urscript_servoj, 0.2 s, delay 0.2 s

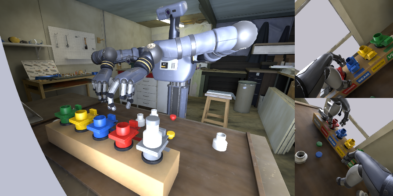R joints 83 46 -83 111 60 -67 48, 555 -125 138, 0 1 -100, 93 37 0, 52, tips 15 13 124, 24 80 126, 7 80 126, -10 40 66, -21 39 59. L joints 100 28 -106 94 47 -56 78, 665 60 170, 25 -4 -97, -96 13 -26, 53, tips 15 -12 124, 24 -80 126, 7 -80 126, -10 -41 62, -21 -39 57. Torso joints 662. Base. Camera 972 344 321, -82 -49 -29, -51 86 0
servoj([1.4429, 0.8053, -1.4417, 1.9393, 1.0418, -1.1660, 0.8291]) # right
rq_move(118) # right
set_thumb([0.015, 0.013, 0.124]) # right
set_index([0.024, 0.080, 0.126]) # right
set_middle([0.007, 0.080, 0.126]) # right
set_ring([-0.010, 0.040, 0.066]) # right
set_little([-0.021, 0.039, 0.059]) # right
servoj([1.7537, 0.4846, -1.8509, 1.6407, 0.8206, -0.9822, 1.3623]) # left
rq_move(114) # left
set_thumb([0.015, -0.012, 0.124]) # left
set_index([0.024, -0.080, 0.126]) # left
set_middle([0.007, -0.080, 0.126]) # left
set_ring([-0.010, -0.041, 0.062]) # left
set_little([-0.021, -0.039, 0.057]) # left
set_torso([0.662])
set_base([0.000, 0.000, 0.0000])

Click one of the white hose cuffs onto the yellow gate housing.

servoj([1.3840, 0.5590, -1.4764, 1.9949, 0.8225, -1.3766, 1.2115]) # right
rq_move(116) # right
set_little([-0.021, 0.040, 0.059]) # right
servoj([1.8506, 0.7395, -1.9237, 1.6771, 1.4787, -0.6720, 0.4165]) # left
rq_move(116) # left
set_thumb([0.015, -0.013, 0.124]) # left
set_index([0.023, -0.080, 0.126]) # left
set_ring([-0.010, -0.041, 0.066]) # left
set_little([-0.021, -0.039, 0.059]) # left
set_torso([0.663])
set_base([0.000, 0.000, -0.0003])
